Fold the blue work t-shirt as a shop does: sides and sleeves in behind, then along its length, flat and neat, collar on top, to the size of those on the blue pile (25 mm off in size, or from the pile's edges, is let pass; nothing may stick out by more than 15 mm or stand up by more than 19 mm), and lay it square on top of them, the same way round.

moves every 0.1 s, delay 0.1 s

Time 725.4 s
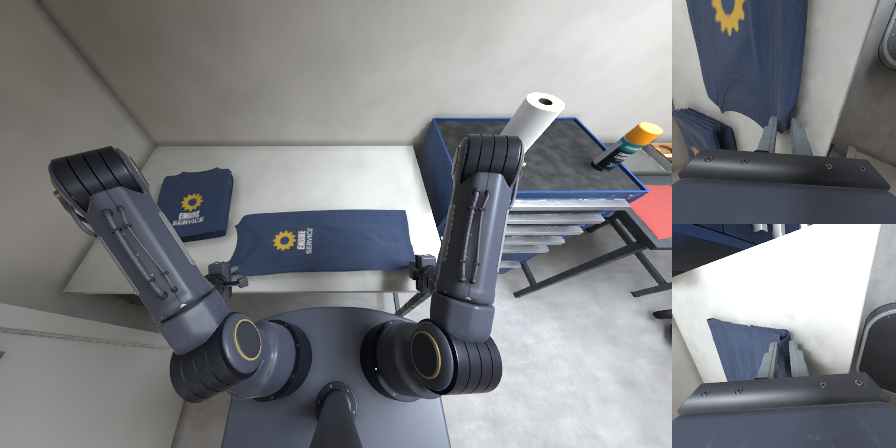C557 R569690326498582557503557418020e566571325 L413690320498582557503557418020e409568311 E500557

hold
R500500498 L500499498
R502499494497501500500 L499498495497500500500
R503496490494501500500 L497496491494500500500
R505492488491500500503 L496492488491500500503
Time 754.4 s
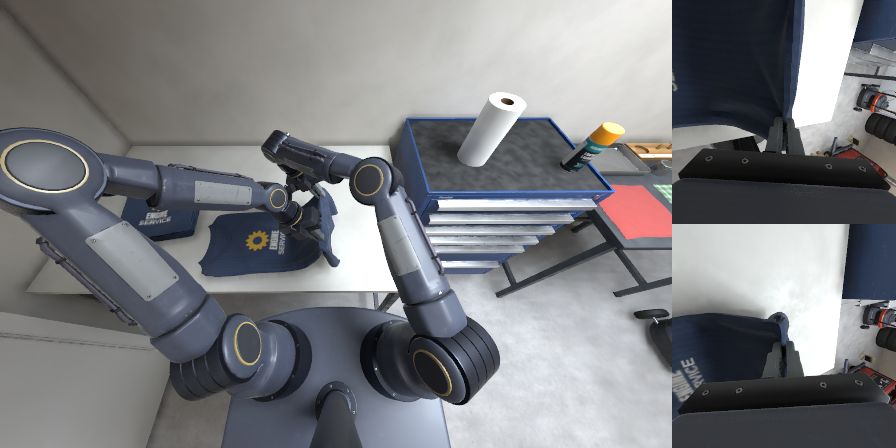C557 R488655376547588500588453501006e522588329 L489655334547588502588453501005e414552297 E500557

hold
hold
hold
R503499499 L502499498
L502500498
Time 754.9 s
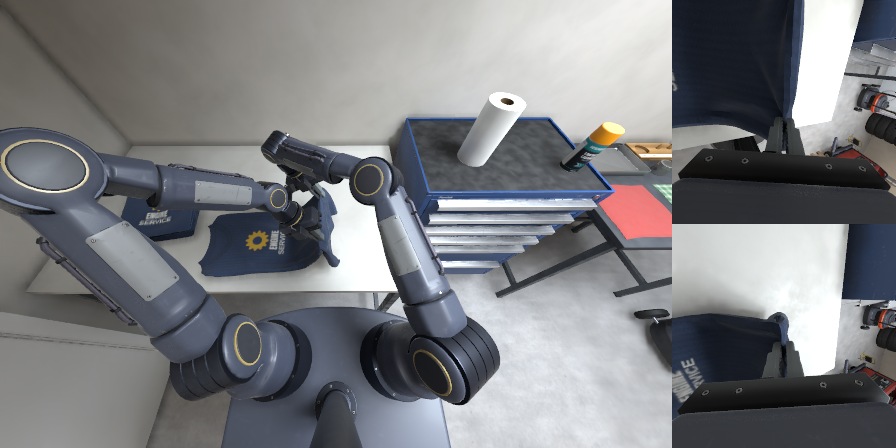C557 R488655376547588501588453501006e522588329 L489655334547588502588453501005e414552297 E500557

R503499499
hold
L501499499
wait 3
R499500499499498500500 L500499499501502500500
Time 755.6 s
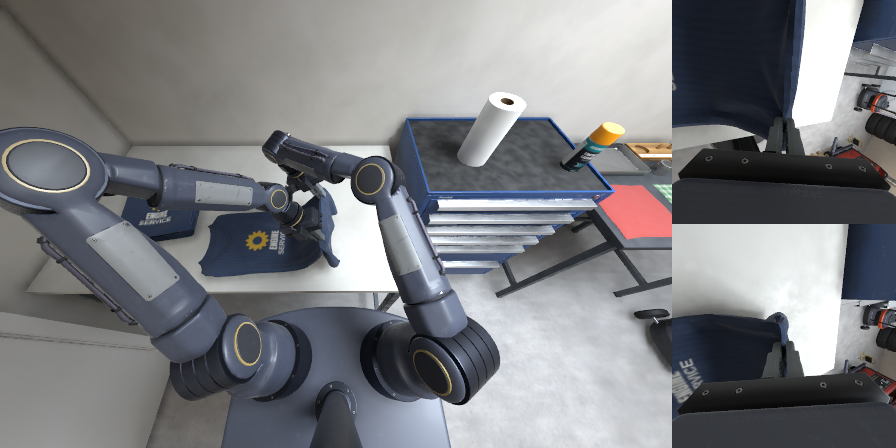C557 R489655376547588501588453501006e523588329 L489655334547588502588453501005e415552297 E500557

R498500499498497500500 L498499499502504500500
R496499499497495500500 L496499499503505500500
R496499499497494500500 L496500499503506500500
R497500498496493500500 L497500499504507500500
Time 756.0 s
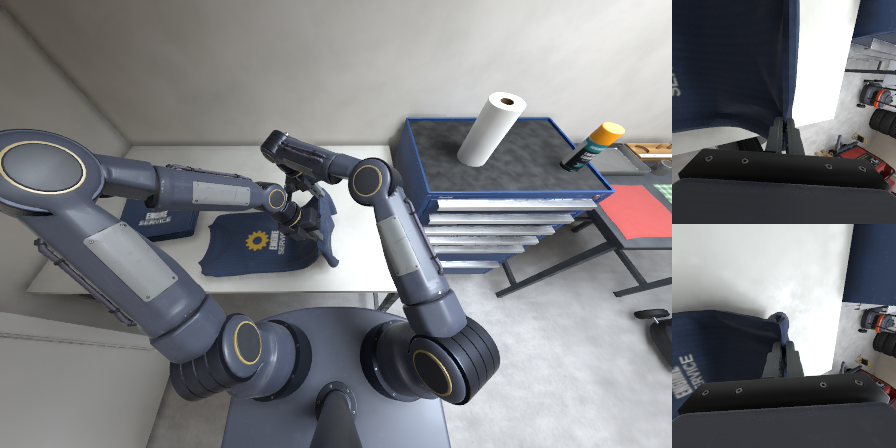C557 R487655376547588500588453507006e521589329 L488655334547588502588453495005e413552296 E500557

R498499499496492500500 L498500499504508500500
R498499499496491500500 L498499499505509500500
R498500499495491500500 L499500499505510500500
R500500499495490500500 L500500499505510500500e493506503
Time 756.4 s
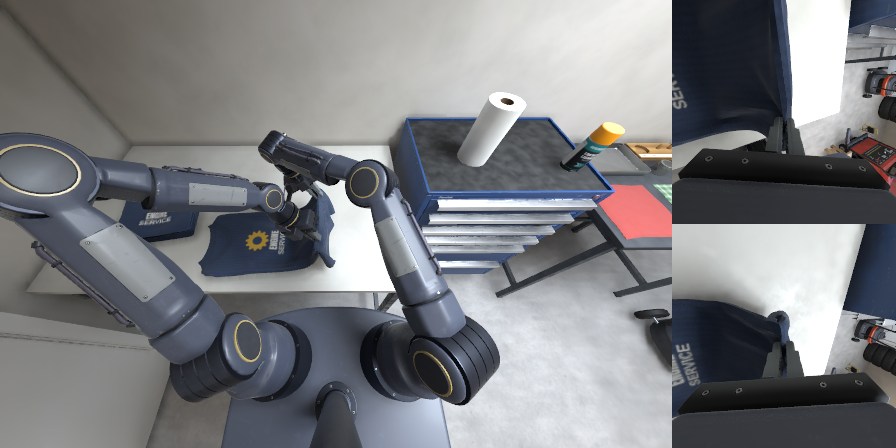C557 R486655376547588501586454520006e520590328 L486655334547588502587454482005e411553296 E500557

R501501499495490500500 L501501499505509500500
R504503498496493501500 L504503499504507501500
R507506498498497501500 L507506498503504501500
R511508499499498501500 L510509499502503501500
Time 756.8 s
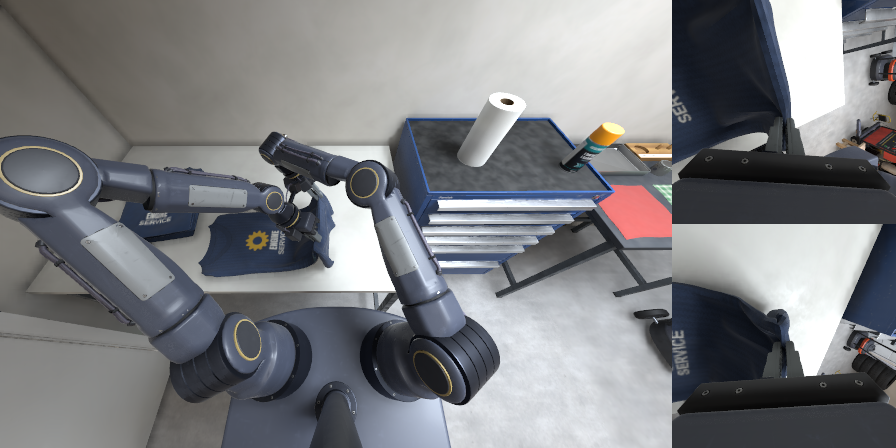C557 R487657376546589500584456533006e520590329 L487657334547589502585456469005e410555297 E500557

R512509499499498501500 L512509499501502501500
R513508499499499502500 L513508499500501502500
R513506499 L514506499
R514505499500500502500e518499505 L514504499501500502500
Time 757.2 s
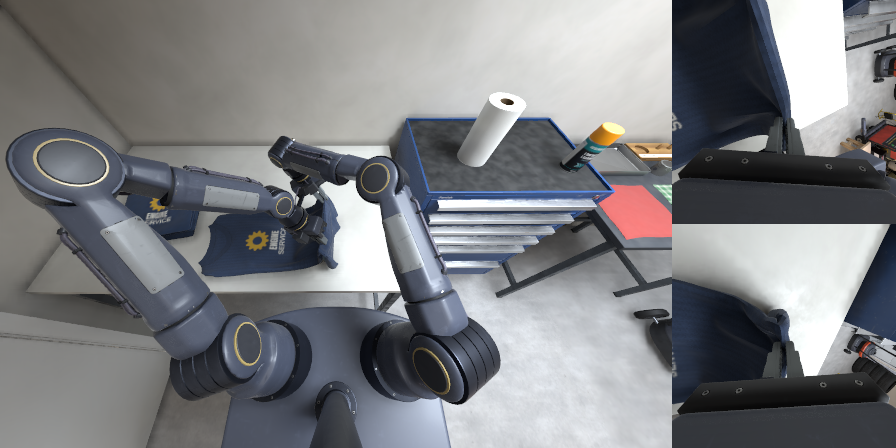C557 R491660376545589500584458535006e525589330 L492660334545589502585458467005e414556302 E500557

R515504499501500502500 L514504499501500502500
R516504499501500502500 L515504499500500502500
R514504499500501503500 L514505499499500503500
R513504499500502503500 L513505499500499503500
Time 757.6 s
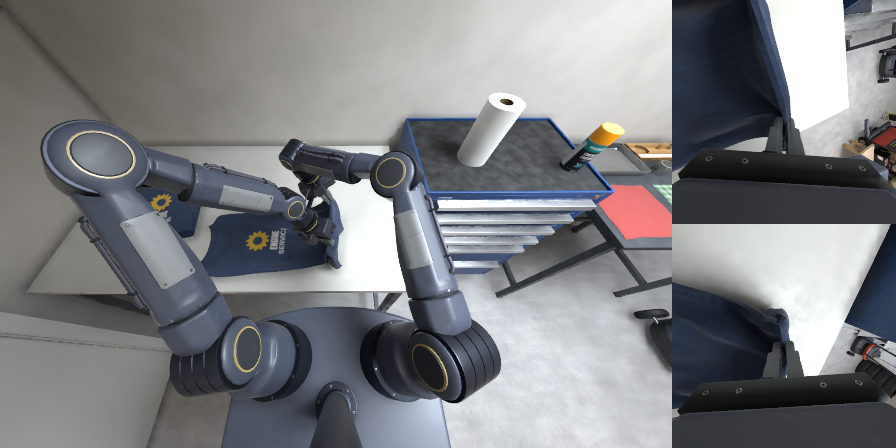C557 R497663376542591501585460535006e533588332 L497663334542591502586461467005e421555306 E500557

R513504499501502503500 L513504499500498503500
R512504498501502503500 L512504498499497503500
R511504499501502504500 L512504499499498503500
R510504499501502503500 L510504499499498503500
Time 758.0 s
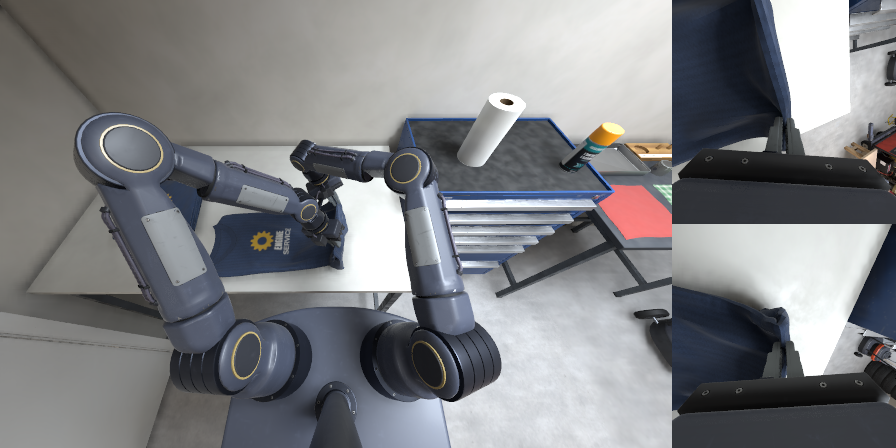C557 R502665376538592500588464532006e539586333 L502665334538592502589464471005e429554309 E500557

R509503499501502502500 L509503499500498503500
R508503499501502502500 L507503499
R506502499 L506502499500499502500
R504501499500500501500 L504501499
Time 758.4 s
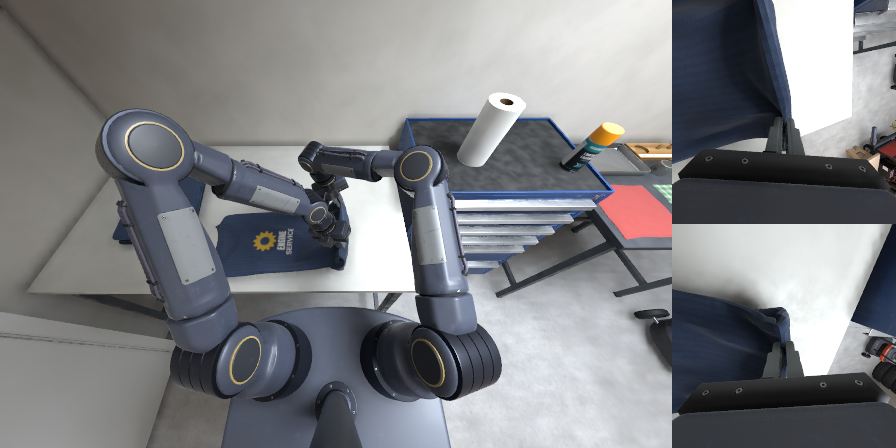C557 R505667376535594500590467529006e544585333 L505667334535594503590467473005e436554311 E500557

L502500499
hold
hold
hold
hold
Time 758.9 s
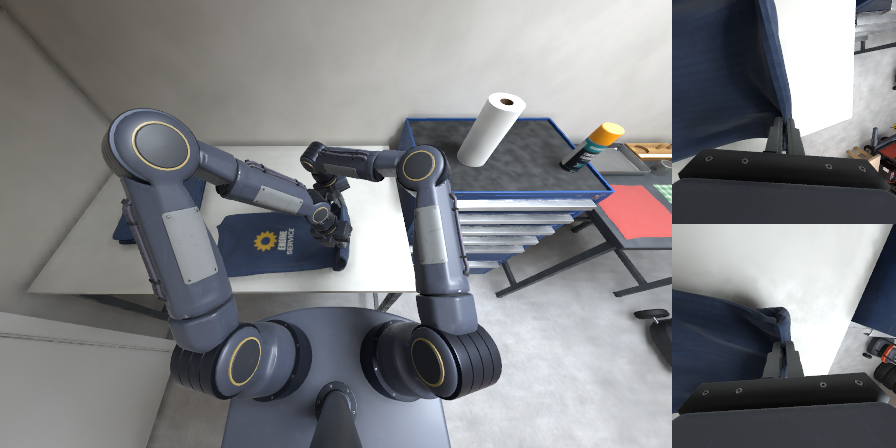C557 R506667376534594500590467529006e546585333 L506667334534594502591468473005e438554311 E500557

R500499499 L500499499
R499499499
hold
R500499499 L500499499
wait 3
R504501499500501502500 L503502499500499501500
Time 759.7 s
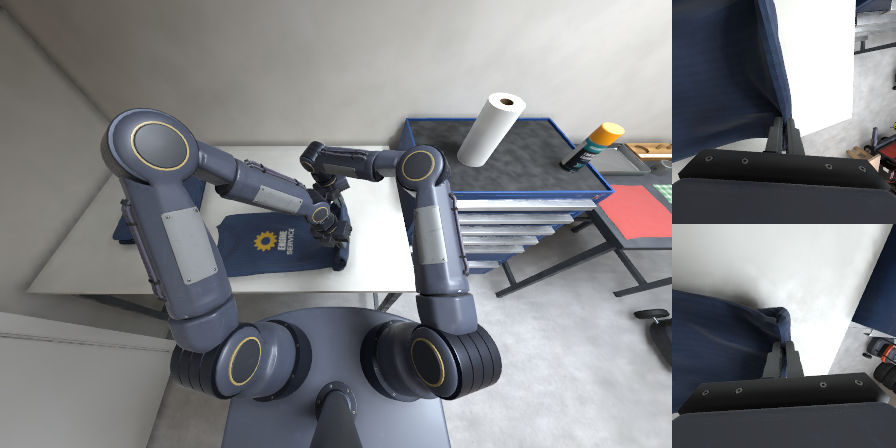C557 R505667376534594500590467529006e545585333 L506667334534594502591468473005e438554311 E500557

R507504499501503503500 L507504499499498503500
R510506499501504504500 L510506499499497505500
R512507499501504505500 L512507499499496506500e523503505
R514508499501504507500 L513509499499496506500e527504505
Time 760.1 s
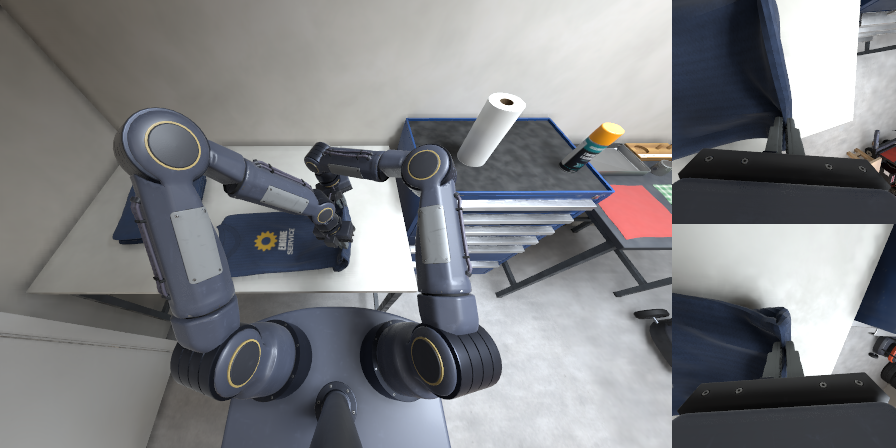C557 R508668376531595500592470526006e549585333 L508668334531595502593471476005e443554312 E500557

R514510499502505508500 L514510499499495507500e530504505
R514511499501505508500 L514511499499495508500e535504503
R513512498501505509500 L514512499499495509500e537506502
R513511499501505510500 L513512499500495510500e536507501
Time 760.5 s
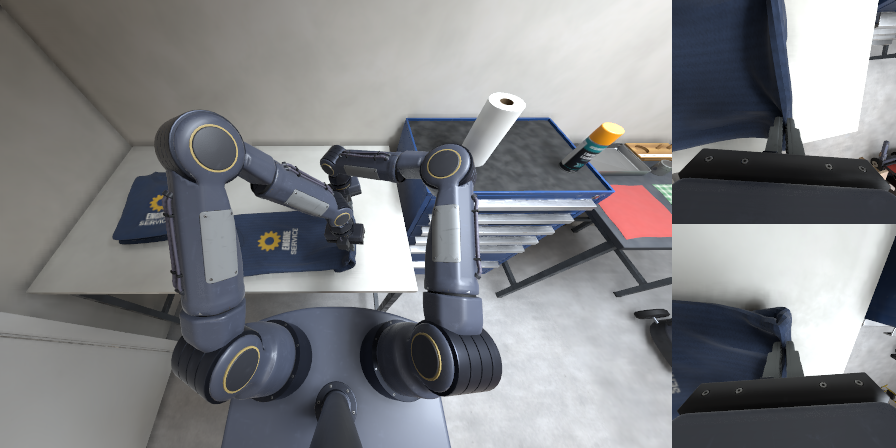C557 R513673376521598500596479519006e559585333 L514673334521598502597480483005e455555313 E500557

R513511499501506511500 L513512499500494511500e537509500
R512512499500506511500 L512512499500494511500e535510500
R511513499500505511490 L511512499500495510500e534512499
R509512499500504510500 L509511499500496510500e532511498
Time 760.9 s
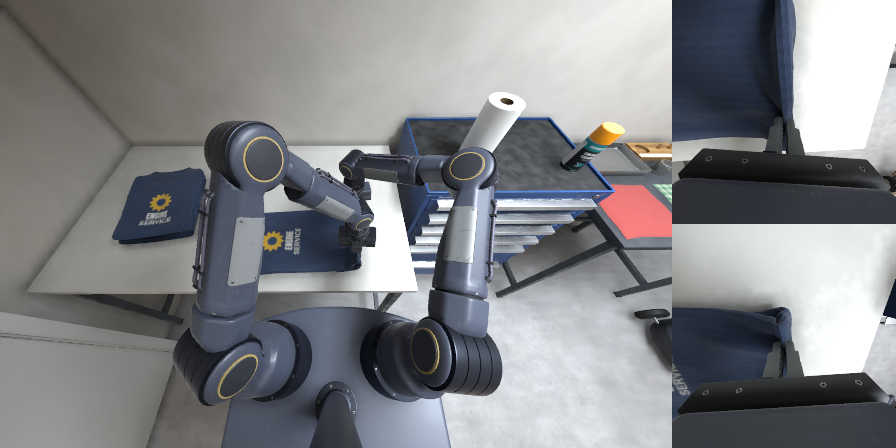C557 R518678376506600500599494511006e570586331 L519678334506600502599494491005e470558314 E500557

R509511499500504510500 L508511498501496510500
R507510499499503509500 L508510499502497509500
R506510499499503509500 L507510499502497509500
R505508499499503508500 L505508499502498508500
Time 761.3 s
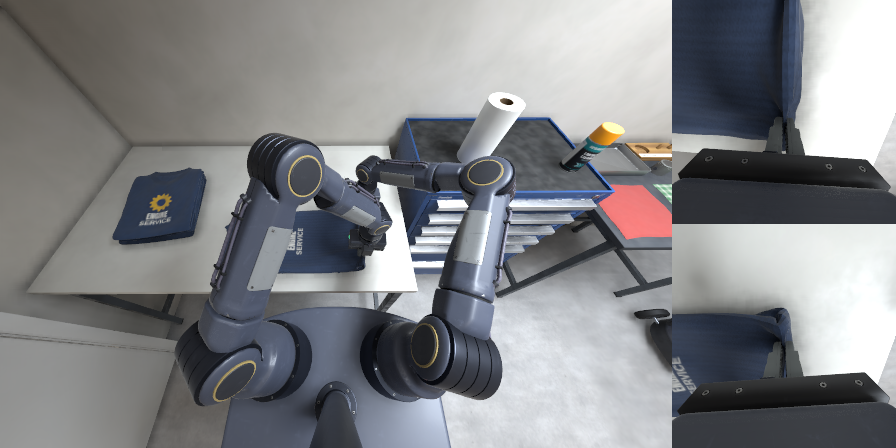C557 R522683376492600499600508505005e580590330 L523683334491600503600509497004e483563312 E500557

R505507499499502507500 L504507499502498507500
R503506499499502506500 L502506499501498505500
R501504499500502505500e510511498 L501505499501498504500
R501502499e507509499
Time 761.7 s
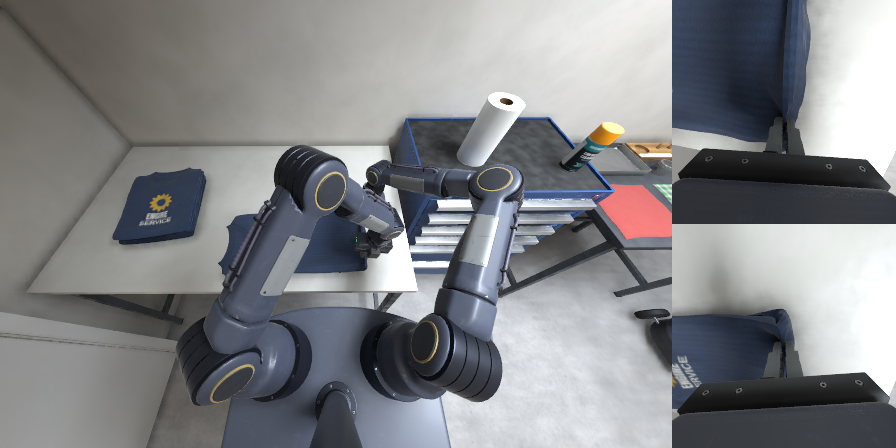C557 R524686376481598498598519502005e586594328 L525686334481598505598519500004e491567310 E500557

Re502504500 L500500499
hold
hold
hold
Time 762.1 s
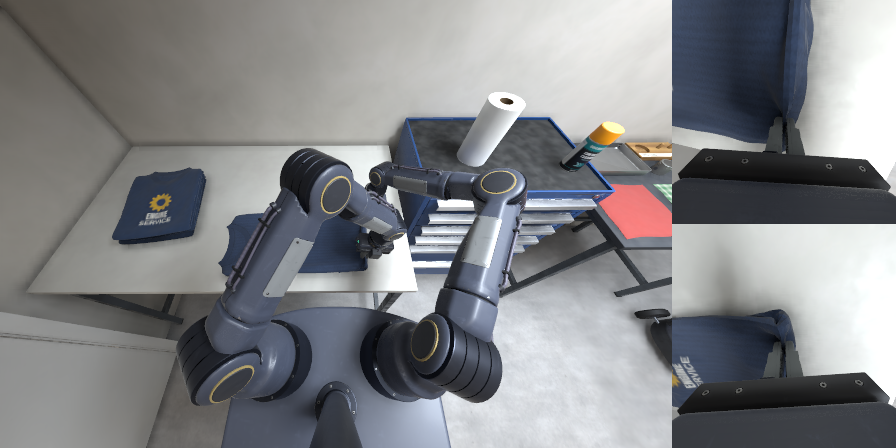C557 R525687376479598498598521501005e588596328 L525687334479598505598520501004e493568310 E500557

hold
R499499499
R498499499 L498500499
hold
L499499499500500501500
L499499499
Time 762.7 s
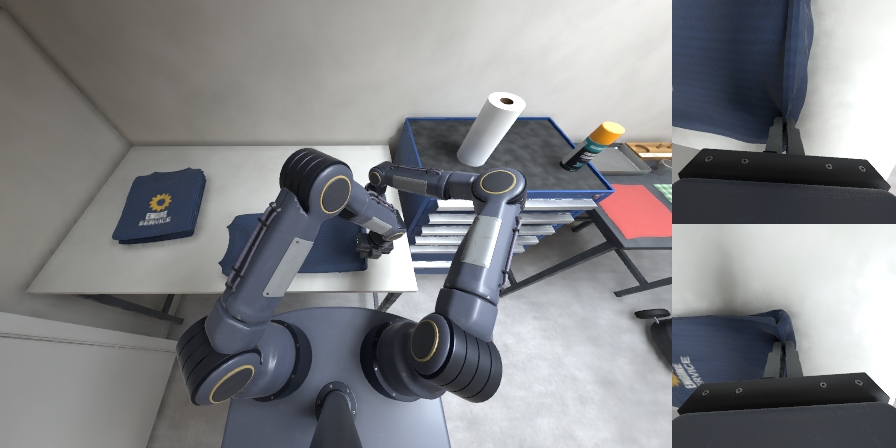C557 R524687376479598498598521501005e587596328 L525687334480598505598520501004e493568310 E500557

hold
hold
R500502499500500502500 L500501499500500502500
R501503499500500503519 L501503499500500503519
R501502499500500503500
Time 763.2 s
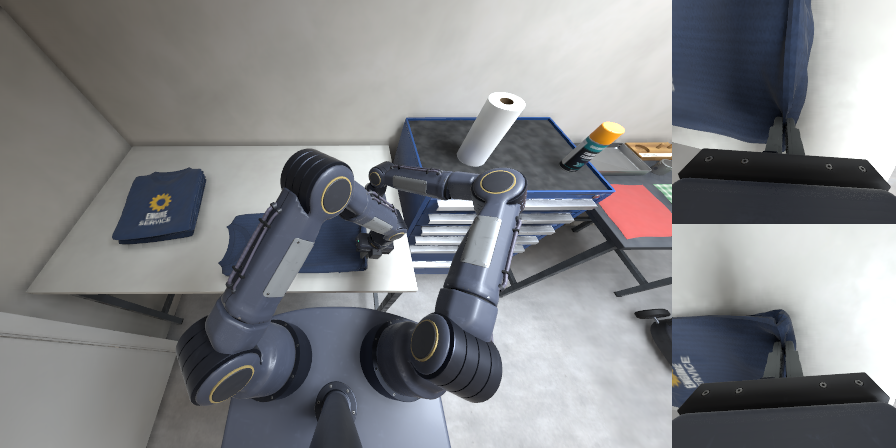C557 R525687376478598498598522501005e588596328 L525687334478597505598522501004e493569310 E500557

L499501499500500501500
hold
hold
hold
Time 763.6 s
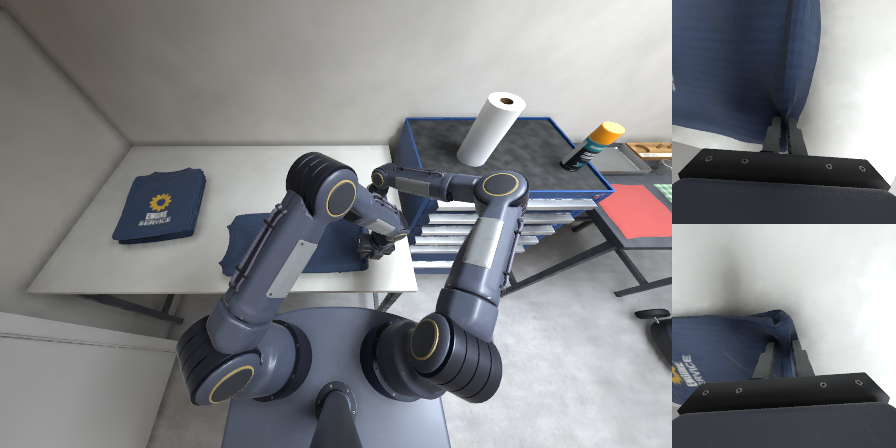C557 R525688376476597498597524501024e589597327 L525688334476597505597524501016e495570310 E500557

R500498499 L500498499
R503493499500500499500 L503492499500500499500
R506485499500500498506 L506485500500500498506
R503475499500500495500 L503475499500500496500
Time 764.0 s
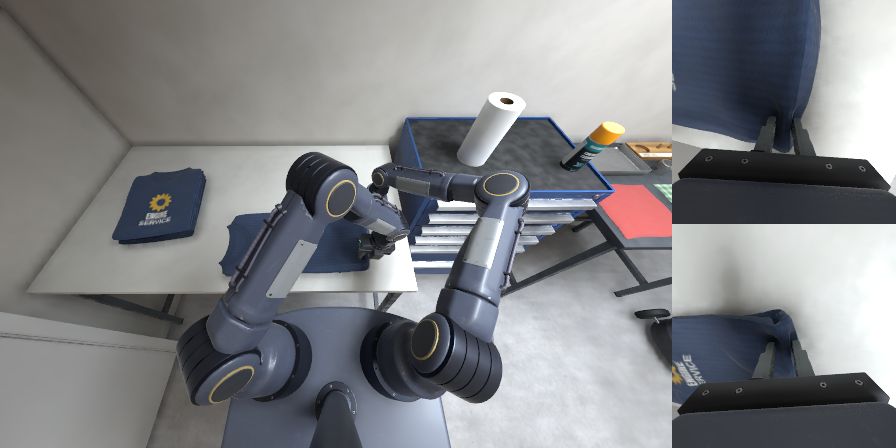C557 R525687376476597498597524501024e589597327 L526687334476597505597524501023e494569309 E500557

R497469499500500494508 L498469499500500494500
R490474499500500495500 L491475498500500494500
R487486499500499496511 L486486498501500496506
R482491499499499497500 L482491498501499497500
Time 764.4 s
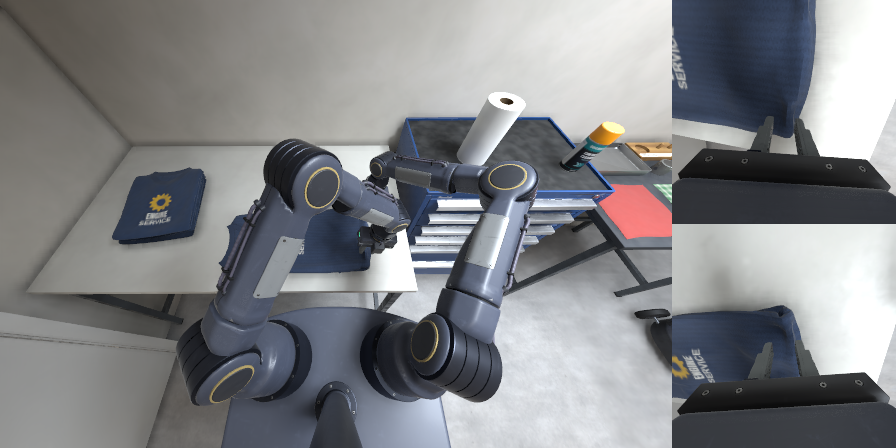C557 R525677376482598498598518501032e587589326 L526677334483598505599517501029e487561308 E500557

R478491498499499497505 L478491499501499497505
R473490498500500496500 L473491498500499496500
R470491498500500495505 L471491497500500496505
R467494498499499495500 L468493498501500495500
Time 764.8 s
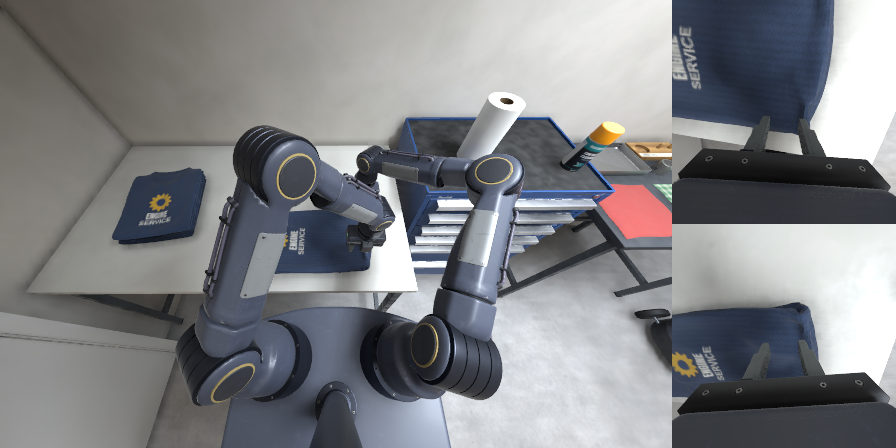C557 R516673376487599497599513502040e578587329 L517673333488599506599512502040e479555306 E500557

R465496498499499495504e467505511 L466496498501499495504
R464499498500499496500 L465500498501499496500
R466501499501500497504 L466502498500500497504
R467504499501500497500 L467504499500500498500e474497503
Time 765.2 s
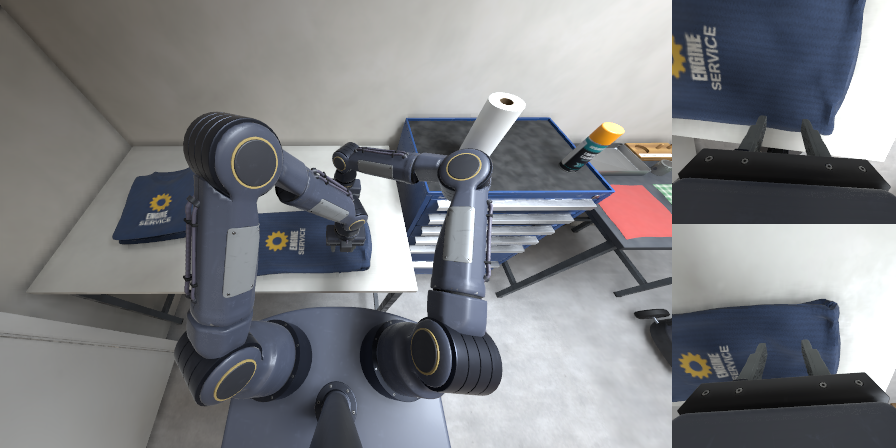C557 R503672375494600496600506503049e565588333 L504672333494600507600505503049e468550305 E500557

R469506499500500497503 L469505500500500498503
R471507499500500498500 L472507499500500498500
R476507499500500498500 L476507499500500498500
R481506499 L481506499
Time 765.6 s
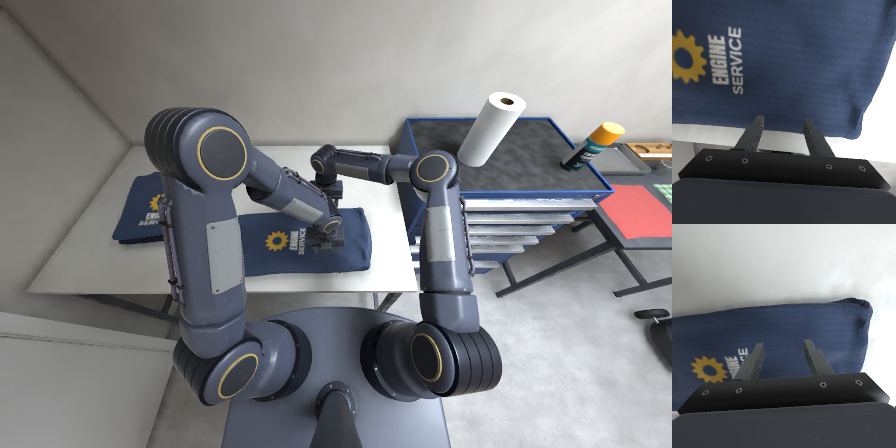C557 R490674375498600496600502503056e552591335 L491674333498600507600502503056e458549306 E500557

R485505499500500499500 L485505500500500499500
R491503499 L491503500
L497501499
R500499500501500500500
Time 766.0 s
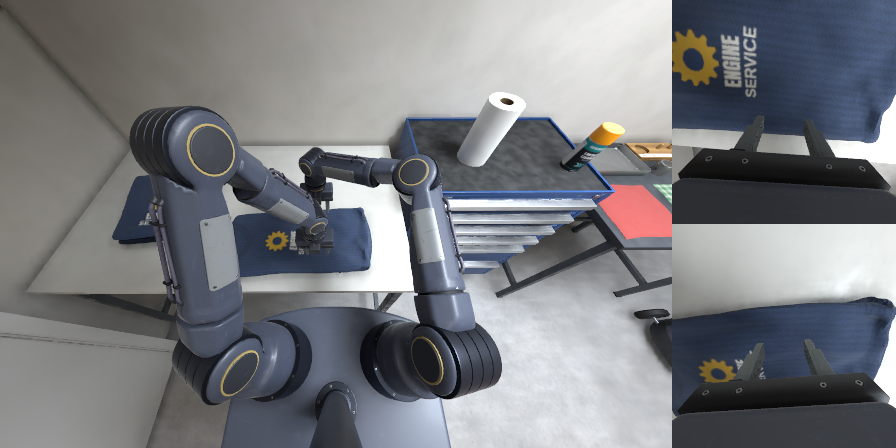C557 R483677375500600496600500503056e545593336 L484676333500600507600500503056e454549307 E500557

hold
hold
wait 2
L501500499
hold
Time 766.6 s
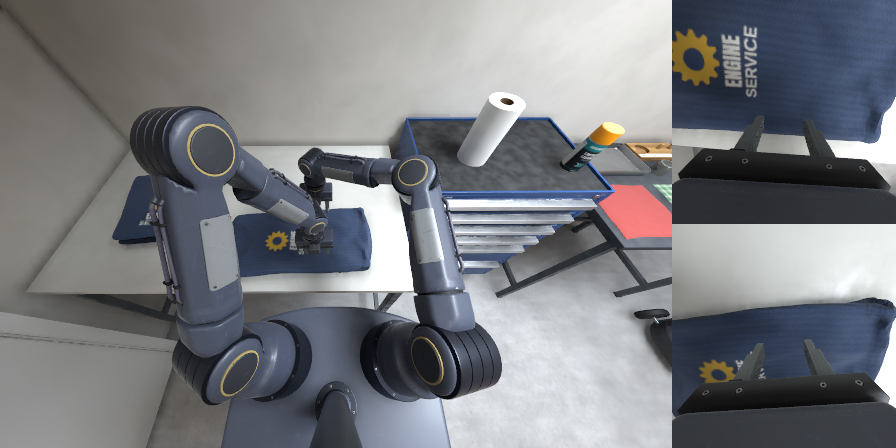C557 R483677375500600497600500503056e545593336 L484676333500600507600500503056e455549307 E500557

hold
hold
R500503498 L500502499
R500506497 L500506499
R499510497 L500510499
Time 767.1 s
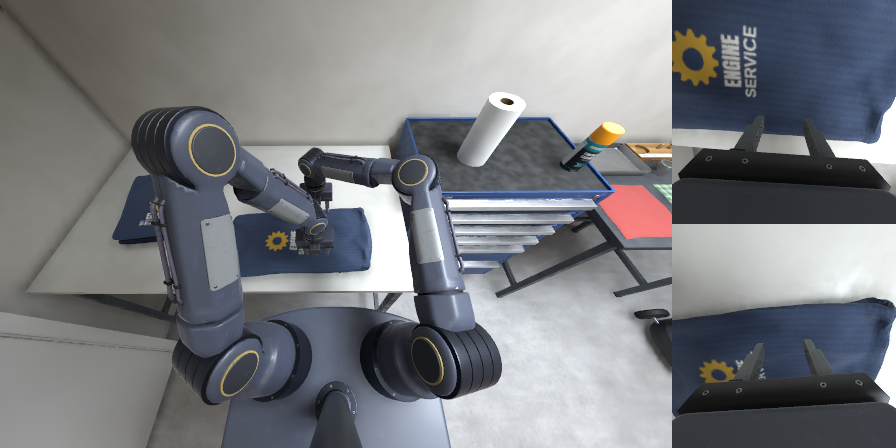C557 R483677375500600497600500503056e545593336 L485677333500600507600500503056e455549307 E500557

R499511497500499500500 L500512498500499500500
R499514497 L500514498
R499515497 L500514499
R499516498 L500515499501499500500
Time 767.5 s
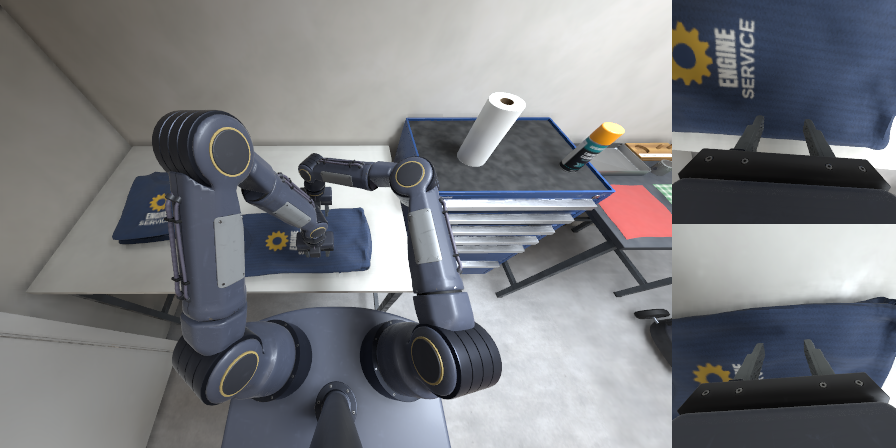C557 R483682374500600496600500504056e544596336 L485682333500600506600500504056e459552310 E500557

R500515498500499500500 L500515499
R500514498 L501514498
R500513499 L500513499
R500511499 L500512499
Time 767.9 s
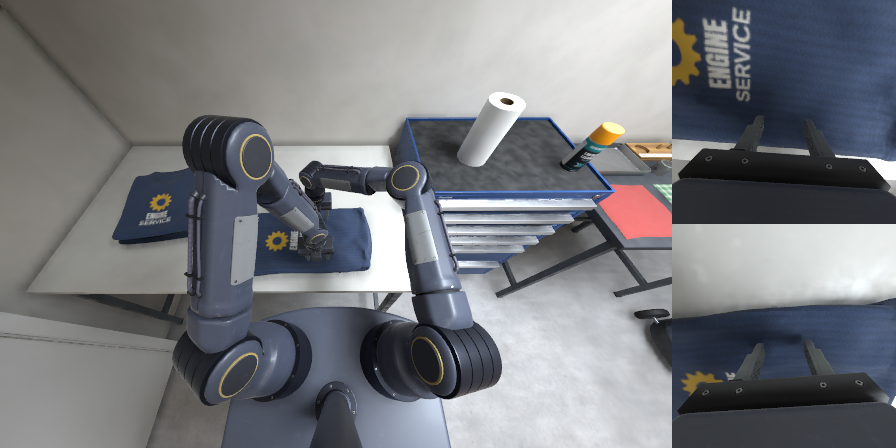C557 R482688374500600496600500505056e543599337 L485688332499600507600500505056e464556313 E500557

R501509499 L500510499
R500507499e502509501 L501507499
R500506499e501508501 L500505500
hold
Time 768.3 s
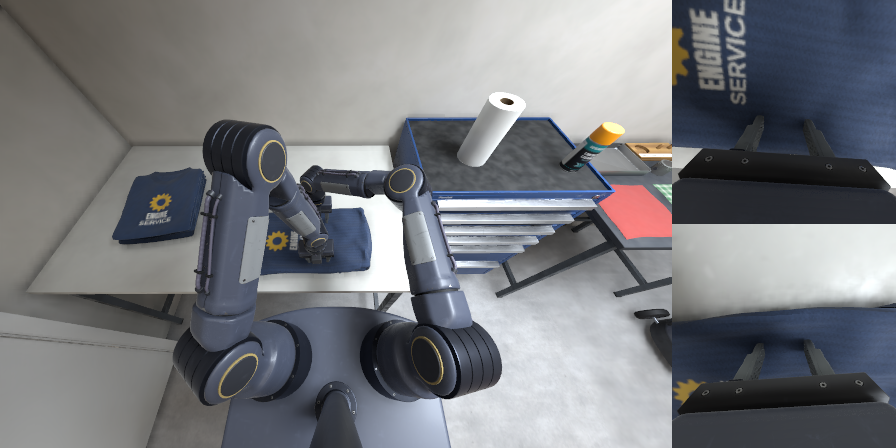C557 R482693374500600496600500505056e543602337 L485693332499600507600500504056e468559315 E500557

hold
hold
R500502499500500500496 L500502499500500500495
hold
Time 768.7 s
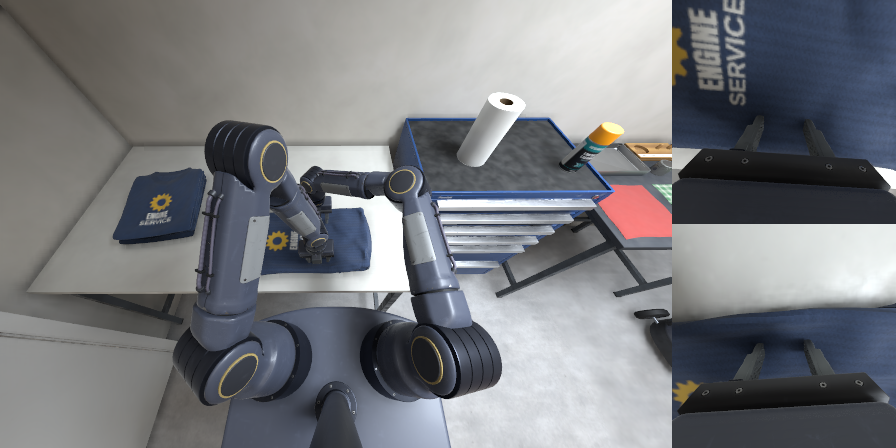C557 R482693374500600497600500505056e543603338 L485693333500600507600500504056e468559315 E500557

R500502499500500500496
hold
R500502499500500500497
hold
R501502498500500500496 L499503499500500500494
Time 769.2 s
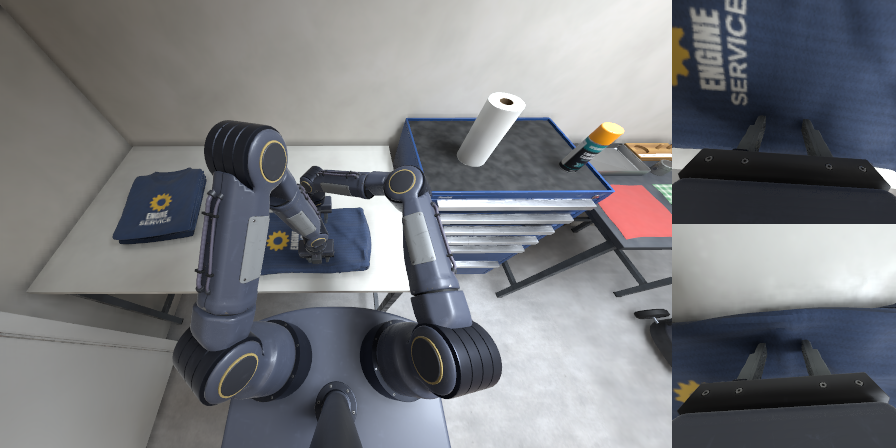C557 R482693374500600497600500505050e543603338 L485693333500600507600500504052e468559315 E500557

hold
hold
hold
R500503499499500500493 L499502499500500500494
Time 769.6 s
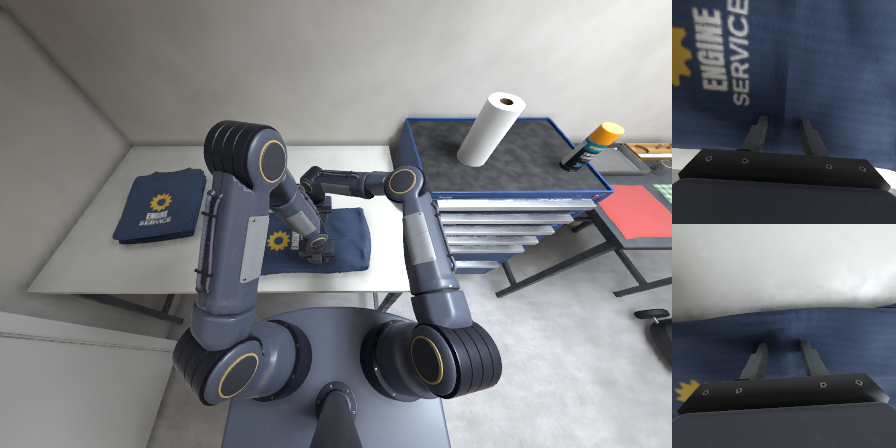C557 R482693374500600497600500505046e543603338 L485693333500600507600500504046e468559315 E500557

hold
R500502498 L500503499500500500497
hold
R501503499500500500494 L500502499500500500496
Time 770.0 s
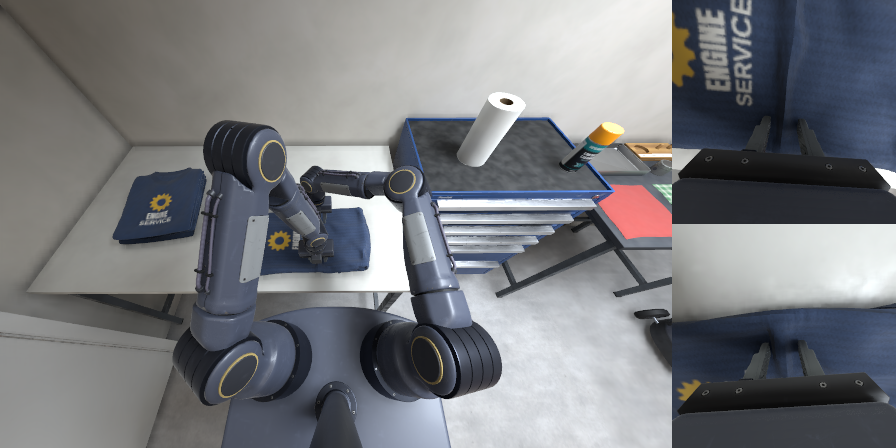C557 R482693374500600496600500505040e543603338 L485693333500600507600500504038e468559315 E500557

hold
hold
hold
R500502498500500500493 L499503499500500500493
hold
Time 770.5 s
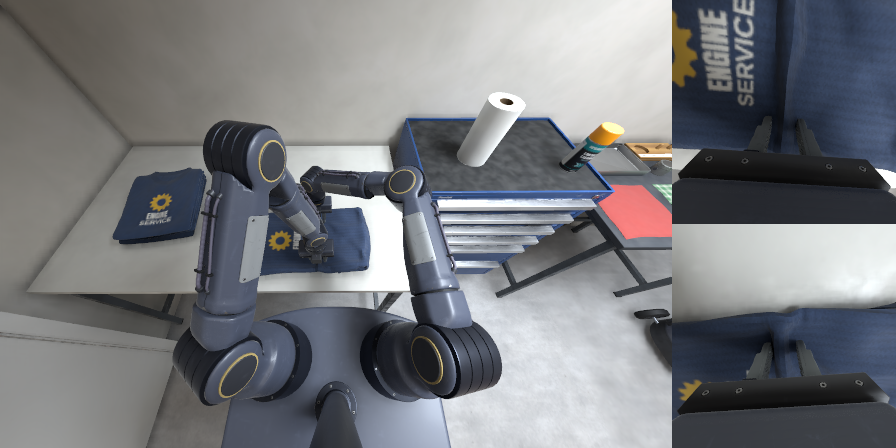C557 R482693375500600497600500504029e543603338 L485693333500600507600500504029e467559316 E500557

hold
hold
R500503498500500500494 L500503499500500500494
hold
hold
